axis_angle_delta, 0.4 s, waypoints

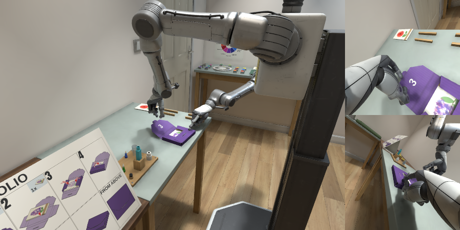R 414 -107 806, 17 31 -94, 45 82 35, 0, tips 27 86 102, 31 119 131, 5 43 70, -11 41 63. L 592 11 890, -20 10 -98, -86 47 22, 15, tips 16 -29 122, 18 -72 123, 7 -47 80, -11 -43 72. Base. Camera 61 962 1398, 39 -82 -41, -90 -43 1

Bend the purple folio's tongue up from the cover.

right position: 0.0 0.0 -0.2; rotation: -0.95 0.26 0.16 0.3; thumb: 0.0 -0.1 0.1; index: 0.0 -0.4 0.2; middle: 0.0 0.0 -0.1; ring: 0.0 0.0 0.0
left position: 3.7 -1.4 -0.9; rotation: 0.12 0.28 0.95 17.2; gripper: 1.5; thumb: 0.0 0.0 0.0; index: 0.0 0.0 0.0; middle: 0.0 0.0 -0.1; ring: 0.0 0.0 0.0
base: 0.0 0.0 0.0
